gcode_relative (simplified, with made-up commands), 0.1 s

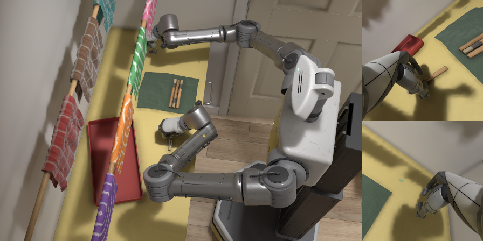R 749 -411 802, 0 0 -100, 100 5 0, 11, tips 17 31 122, 18 70 124, 7 47 80, -11 44 71. L 523 -40 783, 0 0 -100, -99 -15 0, 14, tips 16 -30 122, 18 -72 124, 7 -47 80, -11 -43 71. Base. Camera 265 745 2441, 13 -46 -88, -96 -27 0

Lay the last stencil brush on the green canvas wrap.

T1 G91 G1 X0.0 Y0.0 Z0.0 A0.0 B0.0 C0.0 S10.6
T2 G91 G1 X-0.4 Y-0.4 Z-2.4 A0.0 B0.0 C0.0 S14.1
